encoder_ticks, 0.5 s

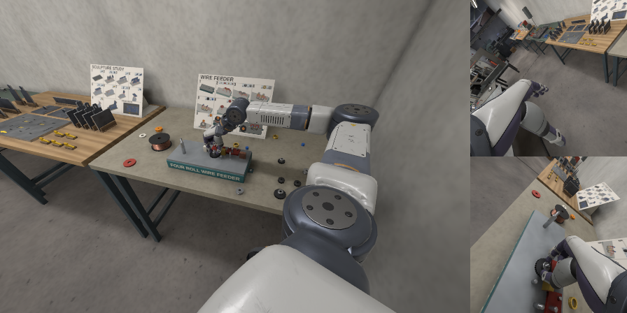R joints 81 91 -85 106 84 -50 6, 497 -477 73, 0 -2 -100, 99 16 0, 8, tips 15 31 124, 15 63 125, 7 45 63, -10 42 56, -22 42 51. L joints 154 39 -110 52 108 -100 11, 515 366 574, 0 0 -100, -100 0 0, 96, tips 15 12 123, 21 -106 124, 4 -106 125, -13 -107 122, -28 -104 102. Torso joints 637. Base. Head -55 40. Camera 100 -69 509, 45 -63 -64, -81 -58 0
2974,3089,1083,3252,3008,1481,2122,8,15,31,124,15,63,125,7,45,63,-10,42,56,-22,42,51,3795,2490,793,2641,3276,908,2176,96,15,12,123,21,-106,124,4,-106,125,-13,-107,122,-28,-104,102,637,0,0,2048,1428,2499

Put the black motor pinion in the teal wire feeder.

2992,3102,1111,3251,3048,1439,2079,13,15,27,125,15,65,125,7,44,69,-10,41,62,-22,40,55,3796,2491,794,2642,3276,907,2176,96,15,12,123,21,-106,124,4,-106,125,-13,-107,122,-28,-104,102,637,0,0,2048,1429,2498
